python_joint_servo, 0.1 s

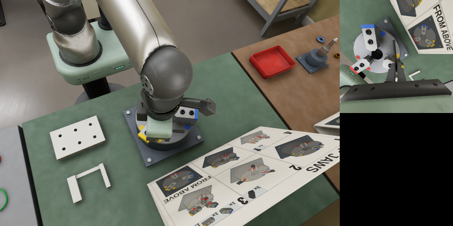R joints -17 19 -7 93 1 69 -52, 532 94 152, -2 -3 -100, 89 -46 0, 5. Torso joints 430. Base. Camera 692 3 618, -36 27 -89, 45 89 9
arm.servo_j([-0.297, 0.333, -0.122, 1.630, 0.013, 1.208, -0.913])
arm.gripper.move(0.005)
torso.move(0.430)
base.move(0.000, 0.000, 0.000)

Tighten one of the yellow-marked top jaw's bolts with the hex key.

arm.servo_j([-0.302, 0.332, -0.121, 1.635, 0.012, 1.205, -0.905])
arm.gripper.move(0.000)
